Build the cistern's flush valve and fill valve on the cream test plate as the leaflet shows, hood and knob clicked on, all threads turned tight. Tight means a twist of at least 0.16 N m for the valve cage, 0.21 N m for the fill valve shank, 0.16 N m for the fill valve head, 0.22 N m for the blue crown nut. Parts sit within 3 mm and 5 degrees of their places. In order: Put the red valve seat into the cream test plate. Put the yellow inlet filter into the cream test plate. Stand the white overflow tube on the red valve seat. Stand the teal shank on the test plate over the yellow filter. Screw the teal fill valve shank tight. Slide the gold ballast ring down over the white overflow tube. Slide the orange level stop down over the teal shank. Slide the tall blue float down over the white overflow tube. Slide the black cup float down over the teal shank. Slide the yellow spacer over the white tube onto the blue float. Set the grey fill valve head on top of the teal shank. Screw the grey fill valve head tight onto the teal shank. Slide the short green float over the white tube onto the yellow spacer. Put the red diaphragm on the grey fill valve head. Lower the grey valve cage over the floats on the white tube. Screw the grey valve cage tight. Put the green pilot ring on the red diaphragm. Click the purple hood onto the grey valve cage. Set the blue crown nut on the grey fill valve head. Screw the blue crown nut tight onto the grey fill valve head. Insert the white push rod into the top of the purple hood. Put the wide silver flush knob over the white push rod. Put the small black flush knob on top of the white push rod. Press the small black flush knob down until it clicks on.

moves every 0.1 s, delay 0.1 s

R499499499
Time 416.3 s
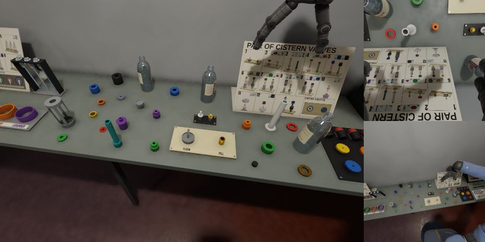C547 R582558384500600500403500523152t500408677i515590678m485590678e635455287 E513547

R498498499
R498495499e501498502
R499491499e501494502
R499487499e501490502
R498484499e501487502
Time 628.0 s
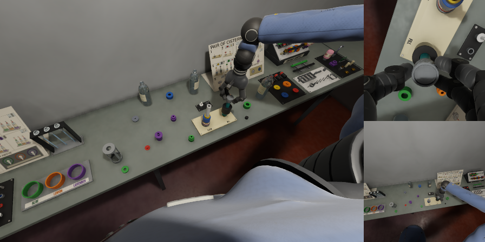C557 R565677402501600500434500575028t500474677i515524678m485524678e652551355 E479557

R497498499501547500500
R498498499501547500500
R498498499500544501500e502502498
R498498499500527501500
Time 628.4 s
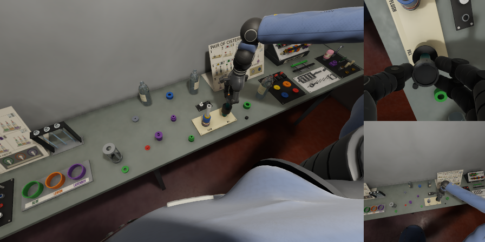C557 R565677402501600500500500600028t500474677i515524678m485524678e652553355 E479557

R498498499501509500500
hold
hold
Rt500510497i500494499m500494499
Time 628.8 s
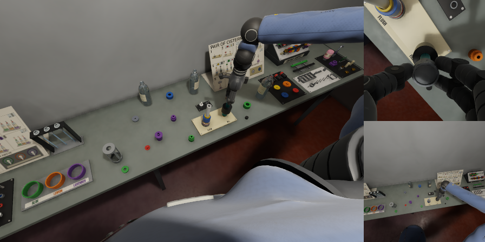C557 R565677402501600500525500597028t500474677i515524678m485524678e652552355 E479557

Rt500503499i500498500m500498500
Rt500499500i500501500m500501500
Rt500498500i500502500m500502500
Rt500497500i500503500m500503500
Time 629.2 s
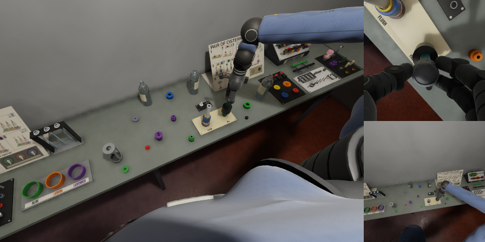C557 R565677402500600500524500597030t500473677i515525678m485525678e652552355 E479557

Rt500496500i500504500m500504500
R499498498500500500500t500495500i500505500m500505500
Rt500497500
hold
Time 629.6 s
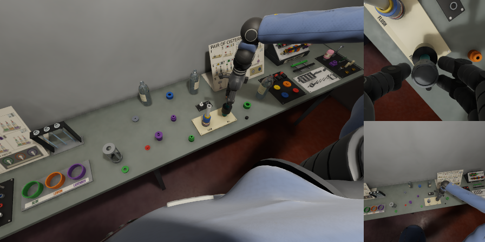C557 R565677402500600500524500597039t500468677i515529678m485530678e652552355 E479557

hold
R500499499500496500500
R500499499500480500500
R499498499500462500500
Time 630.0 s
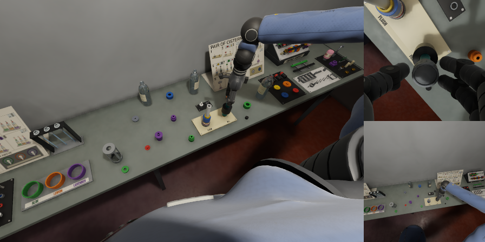C557 R565677402500600500522500598042t500467677i515531678m485532678e652552355 E479557

R499498498500454500500e499498501
R499498498500452500500
R499498499501453500500
R500498499501453500500e500497500
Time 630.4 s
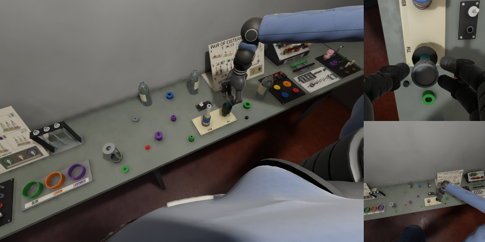C557 R565677402500600500459500591042t500467677i515531678m485532678e652551355 E479557

R500498499500453500500
R499498499500452500500
R499499498500453499500e499496502
R500499499500453499500
